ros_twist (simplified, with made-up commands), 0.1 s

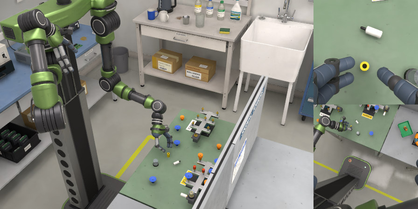R 234 -232 1605, 32 22 -92, 47 -88 -5, 126, tips 0 -75 146, 12 74 147, -12 74 147. L 485 105 915, 50 -14 -86, -26 -96 0, 29, tips 0 24 145, 12 -23 147, -12 -23 146. Base. Camera 1125 -1133 2285, -39 70 -61, 88 47 -3

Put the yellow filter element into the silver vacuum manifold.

right_twist: {linear: {x: 0.000, y: 0.000, z: 0.000}, angular: {x: 0.00, y: 0.00, z: 0.00}}
right_gripper: {position: 0.126}
right_thumb: {thumb_x: 0.000, thumb_y: 0.000, thumb_z: 0.000}
right_index: {index_x: 0.000, index_y: 0.000, index_z: 0.000}
right_middle: {middle_x: 0.000, middle_y: 0.000, middle_z: 0.000}
left_twist: {linear: {x: 0.006, y: -0.004, z: -0.032}, angular: {x: 0.00, y: 0.00, z: 0.00}}
left_gripper: {position: 0.029}
left_thumb: {thumb_x: 0.000, thumb_y: 0.000, thumb_z: 0.000}
left_index: {index_x: 0.000, index_y: 0.000, index_z: 0.000}
left_middle: {middle_x: 0.000, middle_y: 0.000, middle_z: 0.000}
cmd_vel: {linear: {x: 0.000, y: 0.000}, angular: {z: 0.00}}
